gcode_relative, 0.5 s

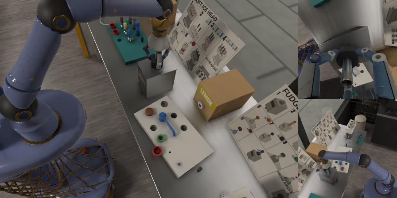R 595 97 205, -1 2 -100, 67 -74 -2, 48, tips 0 -32 146, 29 14 146, -26 18 146. Camera 343 -461 847, 19 50 -84, 94 -34 1

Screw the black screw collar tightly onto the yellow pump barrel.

G91 G1 X0.8 Y0.3 Z-0.2 A-0.3 B0.1 C-11.0 S32.8
M100 (index) -2.7 4.7 -0.4
M100 (middle) -1.3 -4.7 -1.0
